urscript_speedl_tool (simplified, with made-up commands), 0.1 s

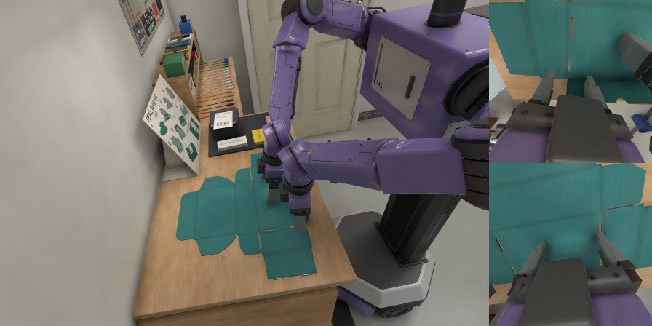R -19 625 553, -21 98 -2, -9 0 100, 94. L 58 596 414, -1 100 0, 7 0 100, 59. Base. Camera 642, -10 67 73, 99 15 0

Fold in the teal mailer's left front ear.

right: speedl(in_tool([0.000, 0.000, 0.000, 0.00, 0.00, 0.00]), a=5)
right: rq_move(0)
left: speedl(in_tool([0.108, -0.147, 0.000, 0.00, 0.00, 0.00]), a=5)
left: rq_move(94)
set_base([0.000, 0.000, 0.00])
